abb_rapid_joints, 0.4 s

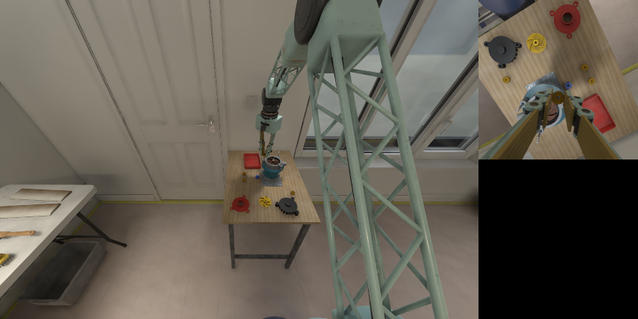R joints -4 41 90 -1 48 -139, 875 52 256, 1 -1 -100, 60 80 0, 24. Torso joints 147. Base. Camera 67 210 830, 79 0 -61, 0 -100 0
MoveAbsJ [-3.7,41.4,90.3,-0.5,47.9,-138.8], vmax, fine, tool0;
g_MoveTo 23.9;
Set_torso [147.4];
Set_base [0.0,0.0,0.0];

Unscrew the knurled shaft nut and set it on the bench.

MoveAbsJ [-10.0,41.6,96.8,0.2,41.9,-113.3], vmax, fine, tool0;
g_MoveTo 15.2;
Set_base [0.1,-0.2,0.0];
